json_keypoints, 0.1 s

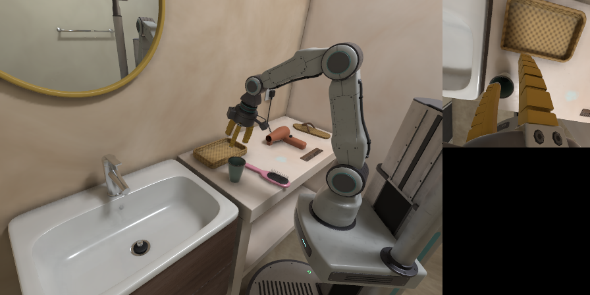R 402 -234 1013, 21 -14 -97, -31 -95 7, 64. Camera 465 612 1446, -1 -87 -49, -100 -3 7
{"arm": {"points": [376.4, -217.0, 1128.8, 414.8, -194.4, 1009.7, 388.6, -274.4, 1015.9]}}

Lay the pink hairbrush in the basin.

{"arm": {"points": [342.0, -237.8, 1125.2, 376.1, -213.8, 1005.1, 339.1, -288.6, 1008.7]}}
